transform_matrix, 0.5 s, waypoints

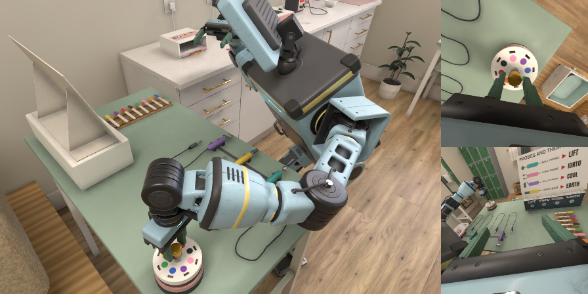R 303 -303 299, 73 62 -29, 64 -77 -5, 110. L 631 376 105, 0 -1 -100, 80 60 0, 37. Base. Camera 667 742 685, -28 -72 -63, -93 37 0
right matrix: 0.254 0.639 0.726 0.303 0.150 -0.767 0.623 -0.303 0.955 -0.049 -0.291 0.299; gripper: 0.110
left matrix: -0.599 0.801 0.004 0.631 0.801 0.599 -0.011 0.376 -0.011 -0.003 -1.000 0.105; gripper: 0.037
base: 0.000 0.000 0.000

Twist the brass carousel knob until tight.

right matrix: 0.255 0.639 0.726 0.303 0.150 -0.767 0.623 -0.303 0.955 -0.050 -0.291 0.299
left matrix: -0.632 0.775 0.002 0.631 0.775 0.632 -0.018 0.376 -0.015 -0.009 -1.000 0.105; gripper: 0.000
